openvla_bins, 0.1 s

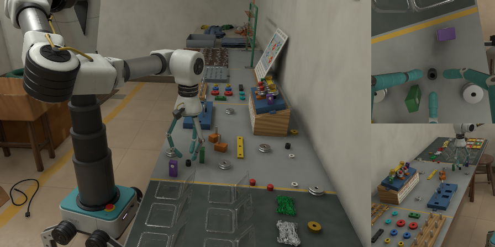R 9 97 974, 0 91 42, -60 -34 73, 38, tips 0 -26 200, 22 12 199, -22 13 200. Base. Camera 544, 0 -91 -42

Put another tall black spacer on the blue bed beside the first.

128 128 128 129 128 128 55 128 128 128 128 128 128 128 128 128 128 128 128
